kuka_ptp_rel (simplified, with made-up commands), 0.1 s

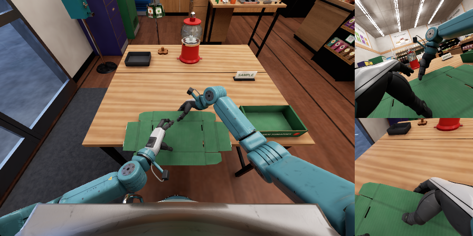R joints 39 8 -33 74 45 -73 50, 516 -9 897, -36 64 -68, 88 0 -47, 50, tips 15 14 124, 21 80 125, 4 80 125. L joints 9 33 -61 122 -46 -47 93, 387 28 929, 50 -47 -73, -83 0 -56, 96, tips 15 12 123, 21 -106 124, 4 -106 125. Torso joints 376. Base. Head 0 54. Camera 118 0 1423, 59 0 -81, 0 -100 0

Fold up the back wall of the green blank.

R: PTP_REL {A1 -0.03, A2 0.02, A3 0.00, A4 0.06, A5 -0.01, A6 -0.01, A7 0.02}
R: GRIP(50.7)
L: PTP_REL {A1 2.79, A2 -1.04, A3 0.97, A4 -2.96, A5 3.06, A6 1.56, A7 -0.80}
